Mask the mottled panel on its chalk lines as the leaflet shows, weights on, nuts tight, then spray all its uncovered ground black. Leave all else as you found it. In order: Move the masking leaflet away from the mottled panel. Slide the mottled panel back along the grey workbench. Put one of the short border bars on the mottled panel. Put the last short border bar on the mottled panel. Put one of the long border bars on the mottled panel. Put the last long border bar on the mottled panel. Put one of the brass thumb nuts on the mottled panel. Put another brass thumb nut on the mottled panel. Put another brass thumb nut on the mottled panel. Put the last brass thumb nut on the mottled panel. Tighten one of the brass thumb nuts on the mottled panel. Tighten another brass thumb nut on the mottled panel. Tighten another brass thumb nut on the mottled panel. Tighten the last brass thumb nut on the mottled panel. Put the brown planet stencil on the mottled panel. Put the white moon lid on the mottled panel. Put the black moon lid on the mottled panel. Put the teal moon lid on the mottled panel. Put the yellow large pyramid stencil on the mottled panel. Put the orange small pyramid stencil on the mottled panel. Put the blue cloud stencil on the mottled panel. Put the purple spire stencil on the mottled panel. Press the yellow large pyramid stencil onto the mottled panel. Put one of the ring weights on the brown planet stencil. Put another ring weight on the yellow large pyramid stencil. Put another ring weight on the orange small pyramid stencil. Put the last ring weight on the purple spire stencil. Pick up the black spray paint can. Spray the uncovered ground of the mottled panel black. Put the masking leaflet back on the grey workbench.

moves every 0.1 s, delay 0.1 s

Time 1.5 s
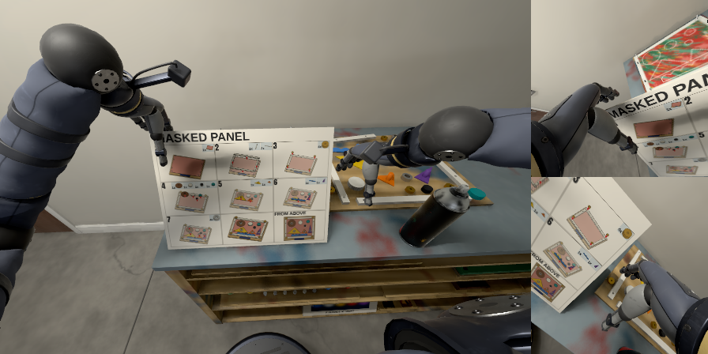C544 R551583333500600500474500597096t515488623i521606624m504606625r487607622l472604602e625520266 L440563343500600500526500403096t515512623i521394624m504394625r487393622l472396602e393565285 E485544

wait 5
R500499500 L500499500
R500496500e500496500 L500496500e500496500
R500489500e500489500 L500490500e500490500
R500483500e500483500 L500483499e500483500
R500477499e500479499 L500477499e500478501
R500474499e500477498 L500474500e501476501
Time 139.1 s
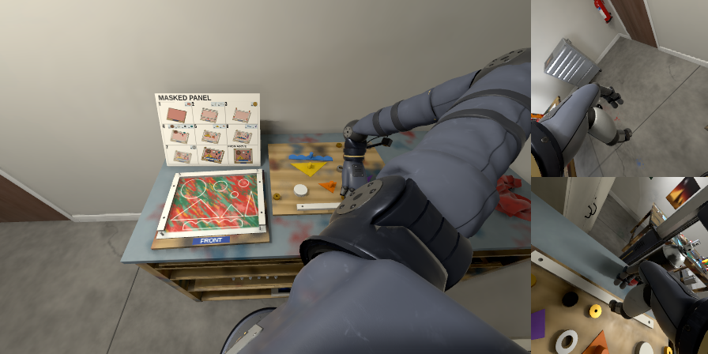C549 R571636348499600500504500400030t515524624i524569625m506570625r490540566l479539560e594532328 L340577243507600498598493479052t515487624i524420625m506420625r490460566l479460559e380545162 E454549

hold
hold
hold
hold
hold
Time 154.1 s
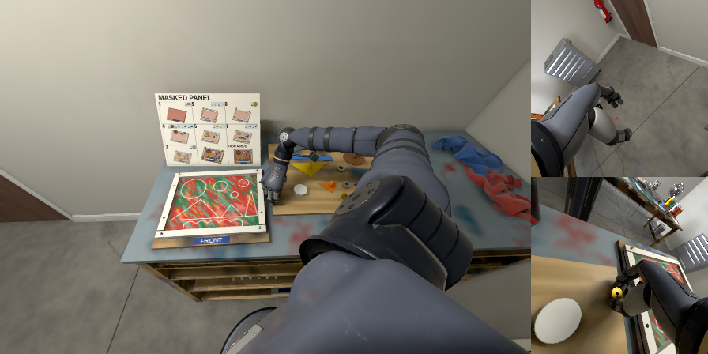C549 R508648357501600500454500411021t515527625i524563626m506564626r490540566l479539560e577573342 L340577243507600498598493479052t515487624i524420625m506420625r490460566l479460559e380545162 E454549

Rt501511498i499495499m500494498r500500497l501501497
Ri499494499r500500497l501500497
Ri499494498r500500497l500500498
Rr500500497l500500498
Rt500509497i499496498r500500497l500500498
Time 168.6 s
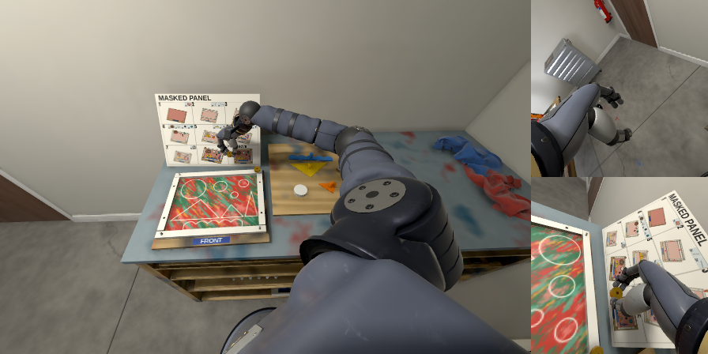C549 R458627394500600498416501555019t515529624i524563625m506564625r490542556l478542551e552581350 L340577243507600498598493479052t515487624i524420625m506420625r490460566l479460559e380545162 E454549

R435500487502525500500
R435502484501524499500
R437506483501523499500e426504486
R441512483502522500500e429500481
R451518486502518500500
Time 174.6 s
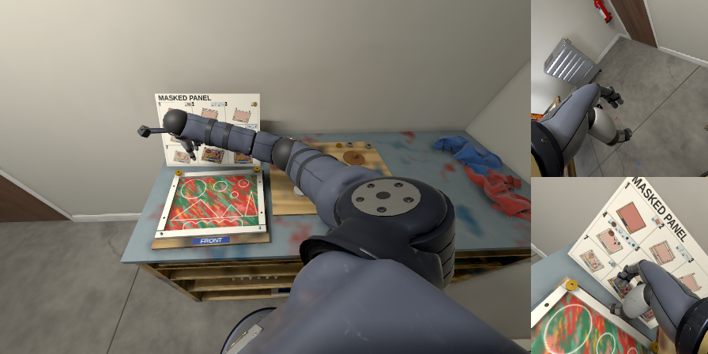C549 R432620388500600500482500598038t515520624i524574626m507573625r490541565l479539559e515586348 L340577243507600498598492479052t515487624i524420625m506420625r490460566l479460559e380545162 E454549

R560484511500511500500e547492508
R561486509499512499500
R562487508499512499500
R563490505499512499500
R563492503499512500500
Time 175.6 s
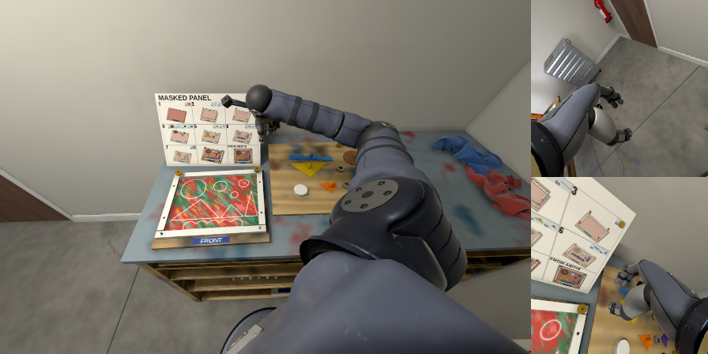C549 R499608395500600500526500597038t515520624i524574626m507573625r490540566l479539560e570572346 L340577243507600498598492479052t515487624i524420625m506420625r490460566l479460559e380545162 E454549

R561500492499512500500
R561501490500512499500
R561503488500512499500
R561504487499512500500
R561506485499512500500
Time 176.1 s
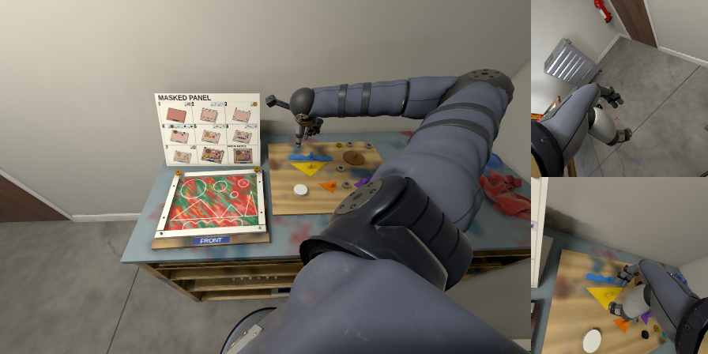C549 R533609390500600501547499588038t515520624i524574626m507573625r490540566l479539560e591537333 L340577243507600498598493479052t515487624i524420625m506420625r490460566l479460559e380545162 E454549

R560508483500511500500
R559510482500511500500
R557512479500511500500
R556514477500511500500
R554516475499511500500
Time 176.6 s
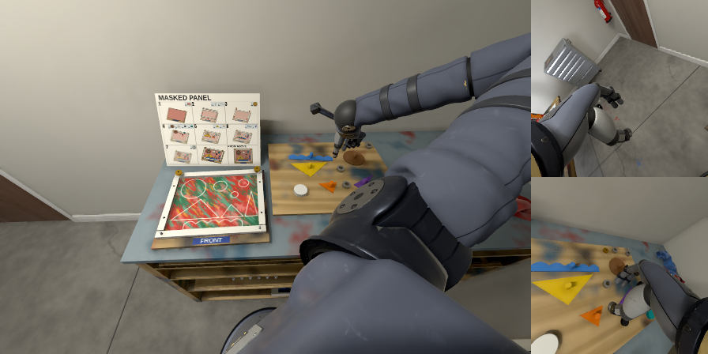C549 R566614381499600501565500576038t515520624i524574626m507573625r490540566l479539560e595515317 L340577243507600498598492479052t515487624i524420625m506420625r490460566l479460559e380545162 E454549

R553517474499511499500
R553520474500511499500
R551523475500511499500
R547526477500510500500
R540529479500508500500
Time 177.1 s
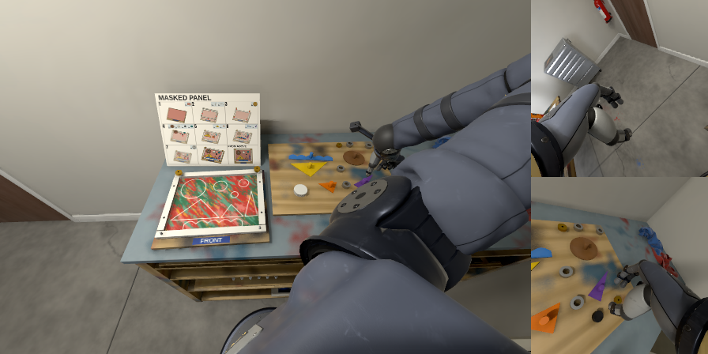C549 R595624367500600500579500561038t515520624i524574626m507573625r490540566l479539560e598512309 L340577243507600498598492479052t515487624i524420625m506420625r490460566l479460559e380545162 E454549

R526526486500505499500
R513521493
R505512498
R500504500500501500500
hold
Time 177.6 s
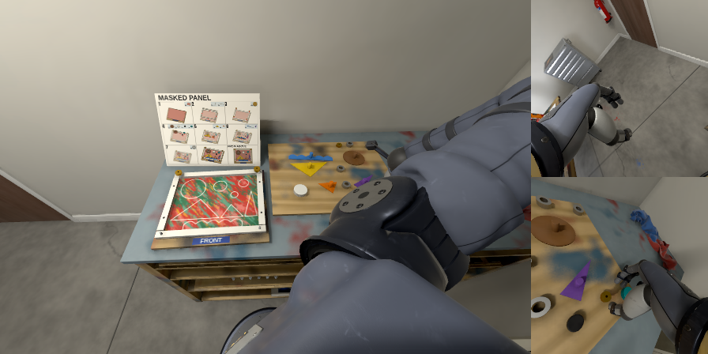C549 R608637360500600500584500555038t515520624i524574626m507573625r490540566l479539560e600518311 L340577243507600498598493479052t515487624i524420625m506420625r490460566l479460559e379545162 E454549

hold
hold
hold
R500500500
hold
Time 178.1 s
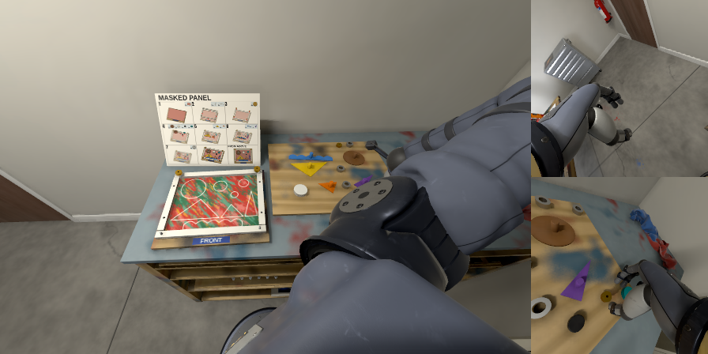C549 R608637360499600500584500554038t515520624i524574626m507573625r490540566l479539560e600518311 L340577243507600498598493479052t515487624i524420625m506420625r490460566l479460559e380545162 E454549

R500507500
R500515500
R500520501499500499500
R500521501t500502500i500497500m500498500
R500518501t500503499i500497499m500498499
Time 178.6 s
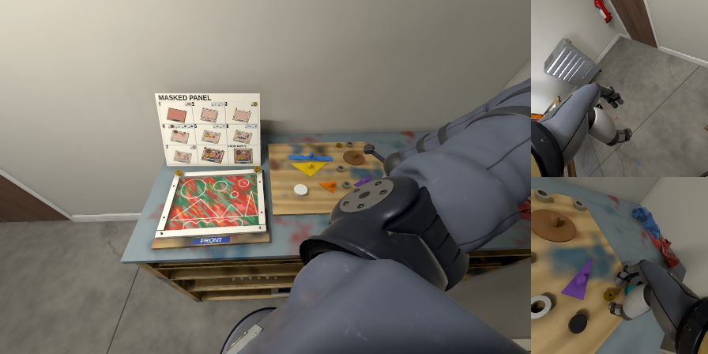C549 R608642361500600500584500554038t515520624i524574626m507573625r490540566l479539560e601523314 L340577243507600498598493479052t515487624i524420625m506420625r490460566l479460559e380545162 E454549

R500513500t500501500m500498500
R500507499t500502500i500498500m500498500
Rt500506499i499496499m500497499r500500498l501501498
Rt500500501i500500501m499500500r500500501l500501500
Rt500500501i500498500m500498500r500500501
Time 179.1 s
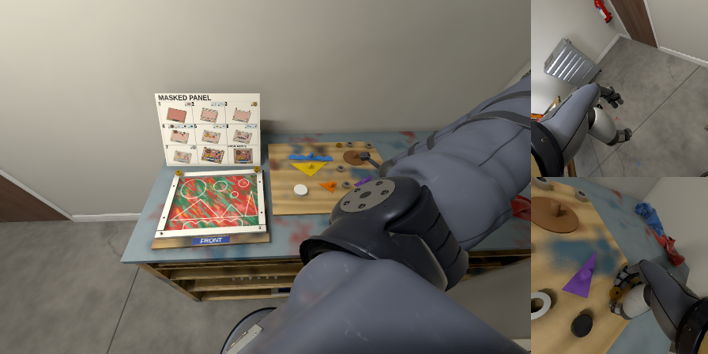C549 R608648361500600499584500554030t515524624i524569625m506570625r490540565l479539559e601528317 L340577243507600498598493479052t515487624i524420625m506420625r490460566l479460559e380545162 E454549

Rt500502501i500497501m500496501l500500501
Rt500505500i500495500
Rt500506500i500495500m500495500
Rt500506500i500494500m500495500
Rt500500499i500499500m500495500
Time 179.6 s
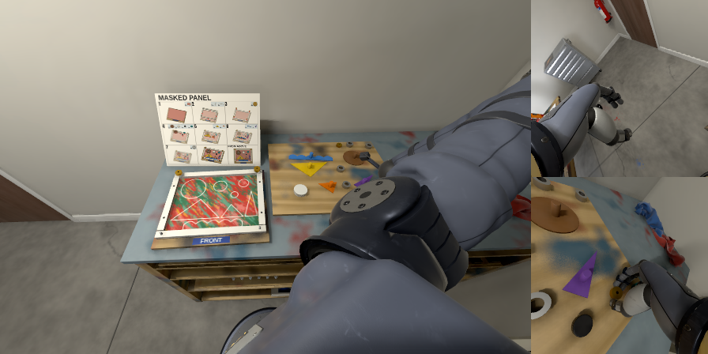C549 R608648361500600499584500554022t515528625i524565626m506565625r490540566l479539560e601528317 L340577243507600498598493479052t515487624i524420625m506420625r490460566l479460559e380545162 E454549

Rt500503499i500497499m500499499
Rt501508498i499496499m500498499r500500498l500500499
Rt501512497i499495498m500498498r500500497l500500497
Rm500497499l501500497
Ri499494498m500496498r500500497
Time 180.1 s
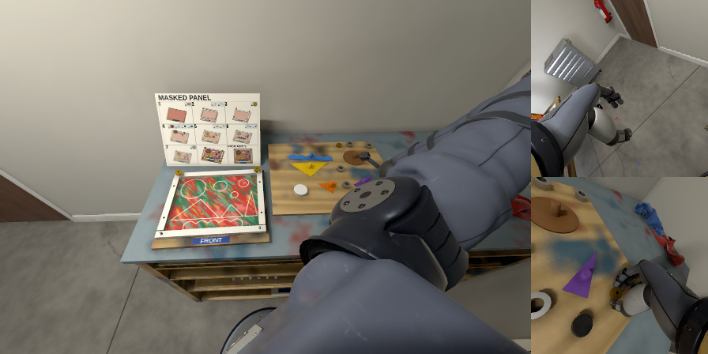C549 R608648361500600499584500554020t515529624i524564626m506563625r490540565l478539559e601528317 L340577243507600498598493479052t515487624i524420625m506420625r490460566l479460559e380545162 E454549

Rr500500497l501501498
Rr500500497l501500498
Rr500500497l500500498
Rt501510498r500500497l500500498
Rl500500498
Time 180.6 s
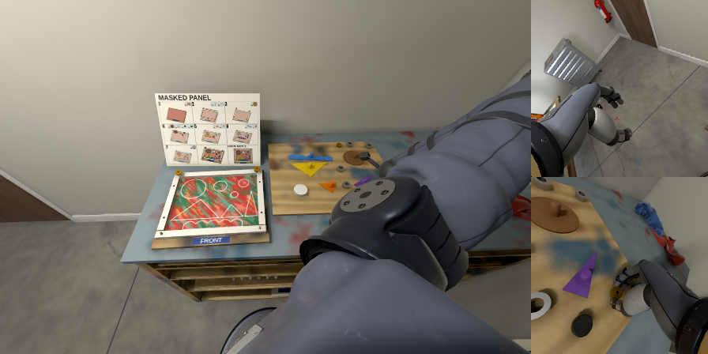C549 R608648361500600499584500554019t515529624i524564625m506563625r490540560l479540555e601528317 L340577243507600498598493479052t515487624i524420625m506420625r490460566l479460559e380545162 E454549

Rr500501498l500501498
hold
R500496500
R500485500t501511497r499501499l500501499
R498471502500499500500
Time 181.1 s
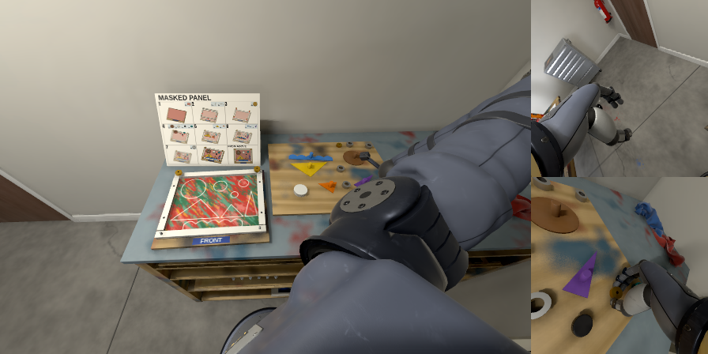C549 R608648361500600499584500554019t515529624i524564625m506563625r491541558l479541552e601527317 L340577243507600498598493479052t515487624i524420625m506420625r490460566l479460559e380545162 E454549

R493459507500497500500
R484457515500493500500i499493498r500501499
R470468529500486500500
R459482541500481501500
R455492546500480501500
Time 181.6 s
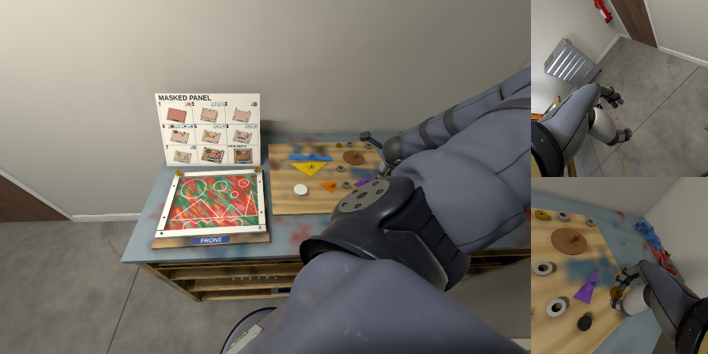C549 R600629368501600500577500563019t515530624i524564625m506563625r490542556l478542552e599515311 L340577243507600498598493479052t515487624i524420625m506420625r490460566l479460559e380545163 E454549

R455497547500480500500
R454499546500479500500
R453499544501478500500
R451499541501476500500
R449500538501475501500
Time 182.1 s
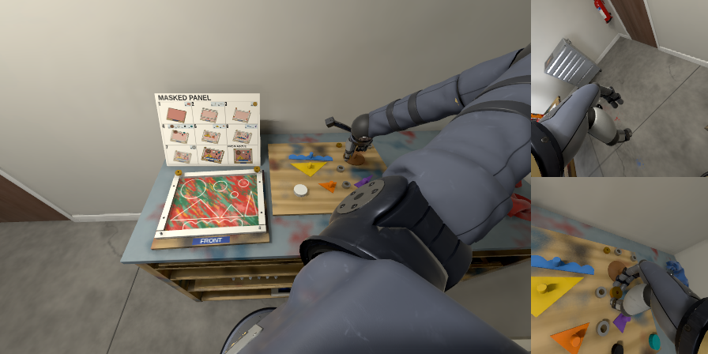C549 R575627393501600499547500589019t515530624i524564625m506563625r490542556l478542551e596523322 L340577243507600498598493479052t515487624i524420625m506420625r490460566l479460559e380545162 E454549

R449500533500473501500
R450500527501472500500
R452500519501472500500
R453499511501471501500
R455499503501471501500
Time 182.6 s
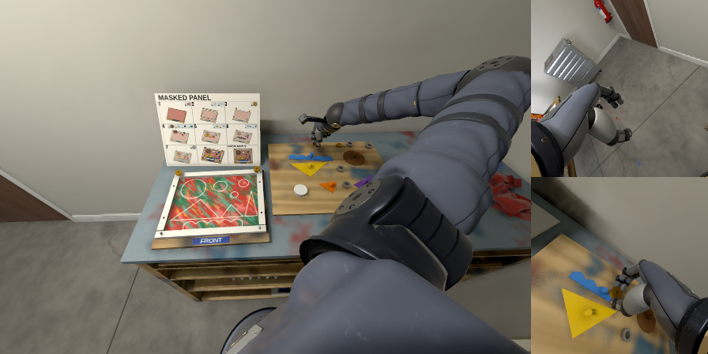C549 R547627409501600499497501600019t515530624i524564625m506563625r490542556l478542551e592536332 L340577243507600498598493479052t515487624i524420625m506420625r490460566l479460559e380545162 E454549

R458499497500471500500
R460500491500471500500
R461500486501471501500
R463499480501472501500
R465499474500472500500
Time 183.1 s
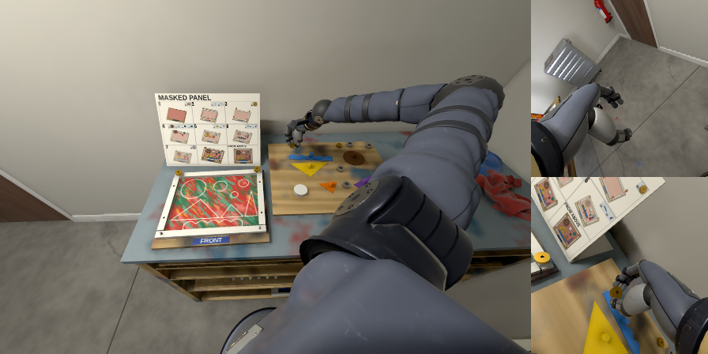C549 R524627406500600500445500584019t515530624i524564625m506563625r490542556l478542551e589545336 L340577243507600498598493479052t515487624i524420625m506420625r490460566l479460559e380545162 E454549

R467499467500471500500
R470500460500471500500
R473500453500471500500
R475500445499472500500
R479500440499474500500
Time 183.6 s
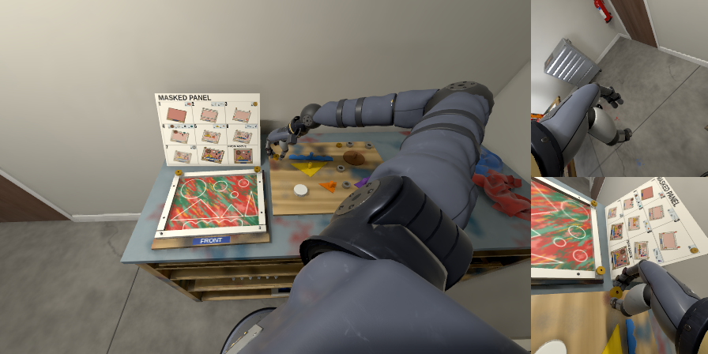C549 R506627387500600500410500543019t515530624i524564625m506563625r490542556l478542551e589547336 L340577243507600498598493479052t515487624i524420625m506420625r490460566l479460559e380545162 E454549

R484500437500476500500
R487501436500477500500
R488501436499478500500
R489503435499479500500
R490507436499480500500
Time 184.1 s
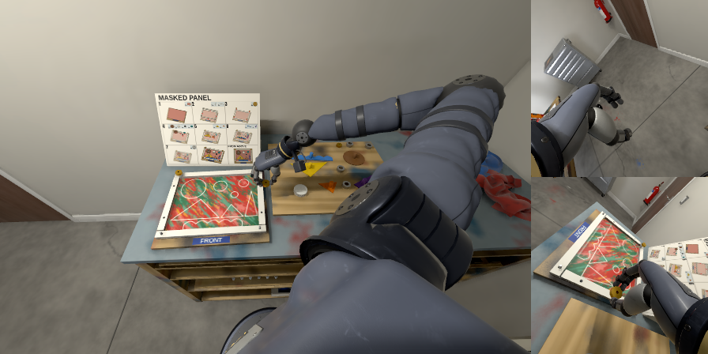C549 R497627353500600500400500499019t515530624i524564625m506563625r490542556l478542551e590544336 L340577243507600498598493479052t515487624i524420625m506420625r490460566l479460559e380545162 E454549

R490513441499481500500
R491518451499484500500
R495521468500490500500
R498519485500495500500
R499511494
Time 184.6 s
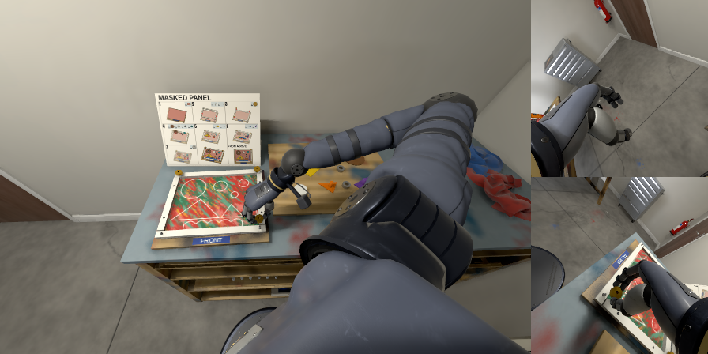C549 R493634325500600500405500469019t515530624i524564625m506563625r490542556l478542551e587554338 L340577243507600498598493479052t515487624i524420625m506420625r490460566l479460559e380545162 E454549

hold
R500500500
hold
hold
hold
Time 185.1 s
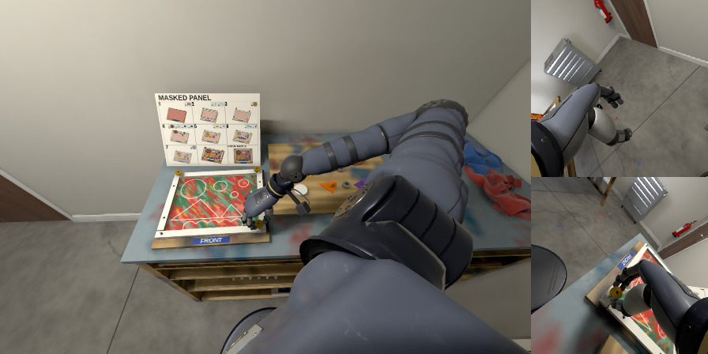C549 R492637323500600500406500467019t515530624i524564625m506563625r490542556l478542551e586557338 L340577243507600498598493479052t515487624i524420625m506420625r490460566l479460559e380545162 E454549

hold
hold
R501504501
R502508503
R502509502
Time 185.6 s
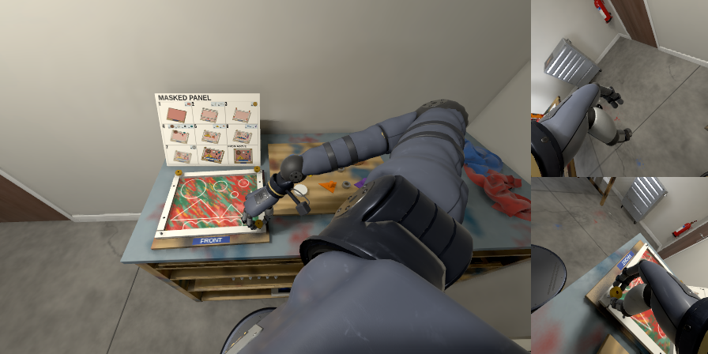C549 R493638324500600500406500467019t515530624i524564625m506563625r490542556l478542551e586557338 L340577243507600498598493479052t515487624i524420625m506420625r490460566l479460559e380545162 E454549

R501507500
R500507500
R500508500
hold
hold
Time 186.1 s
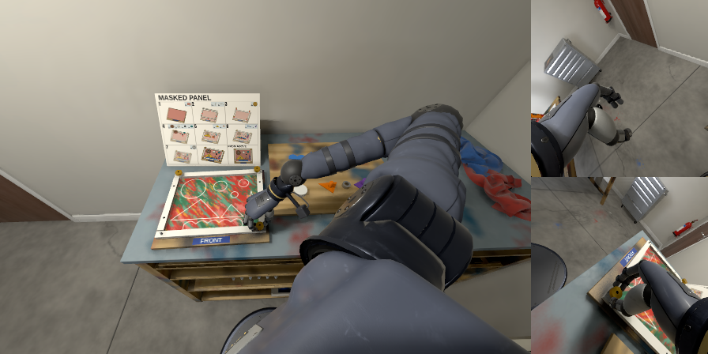C549 R493643324500600500405500467019t515530624i524564625m506563625r490542556l478542551e586559339 L340577243507600498598493479052t515487624i524420625m506420625r490460566l479460559e380545162 E454549

hold
hold
hold
hold
hold
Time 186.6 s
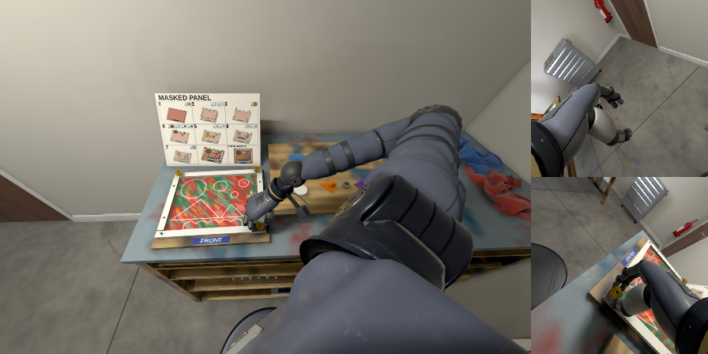C549 R493643324500600500406500467019t515530624i524564625m506563625r490542556l478542551e586559339 L340577243507600498598493479052t515487624i524420625m506420625r490460566l479460559e380545162 E454549

hold
hold
hold
hold
hold
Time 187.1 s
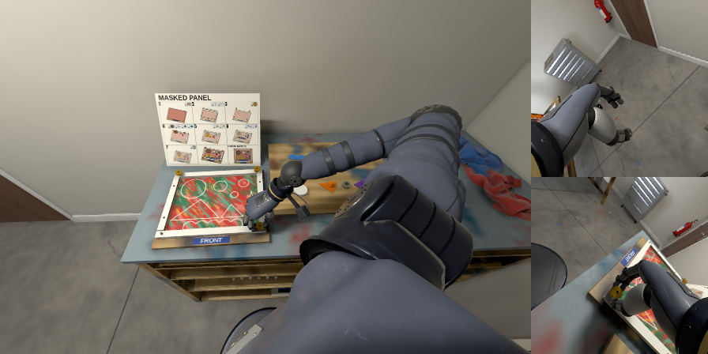C549 R493643324500600500406500467019t515530624i524564625m506563625r490542556l478542551e586559339 L340577243507600498598493479052t515487624i524420625m506420625r490460566l479460559e380545162 E454549

hold
hold
hold
hold
hold
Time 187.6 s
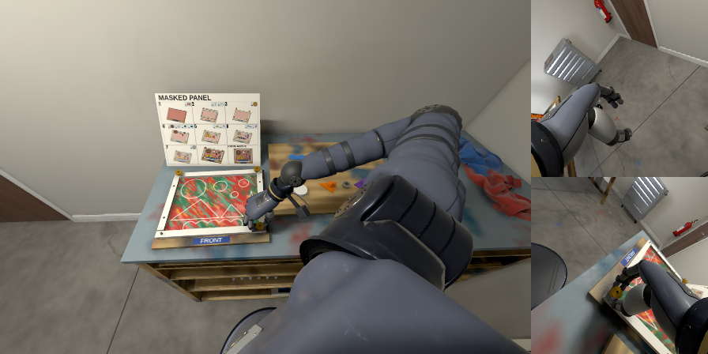C549 R493643324500600500406500467019t515530624i524564625m506563625r490542556l478542551e586559339 L340577243507600498598493479052t515487624i524420625m506420625r490460566l479460559e380545162 E454549

Rt501509498i499494499r500501499
Rt501504499i500497499m500498500
Rt500499500i500501500m500501500r500499500
Rt500498500i500502500m500502500r500499500
Rt500497500i500503500m500503500
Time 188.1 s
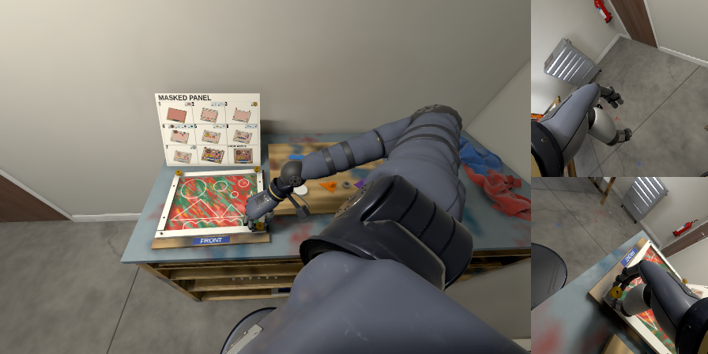C549 R493643324500600500406500467020t515529624i524565626m507564625r490543556l478542551e586559339 L340577243507600498598493479052t515487624i524420625m506420625r490460566l479460559e380545162 E454549

R500501500t500496500i500504500m500504500
Rt500494500i500506500m500506500r500500503l500499502
Rm500506500r500499504l500499503
Rr500499507l500499503
Rl501497503
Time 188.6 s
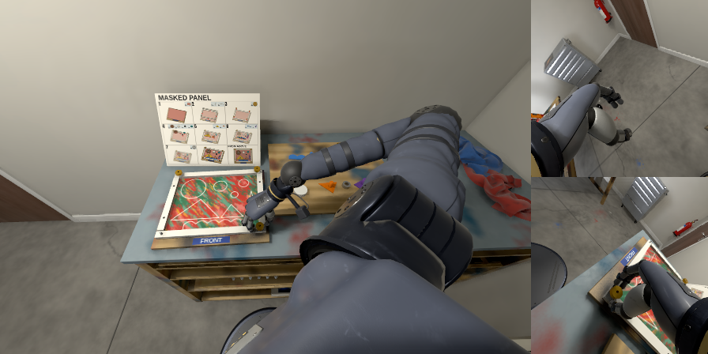C549 R493643324500600500406500467033t515522624i524571626m507571625r490541559l478541553e586560339 L340577243507600498598493479052t515487624i524420625m506420625r490460566l479460559e380545162 E454549

Rr500500504l501498503
R500491500l501499503
R501480501t500499500i500501500m500501500r500500502
R503471512500505500500l500500502
R507467528500512500500
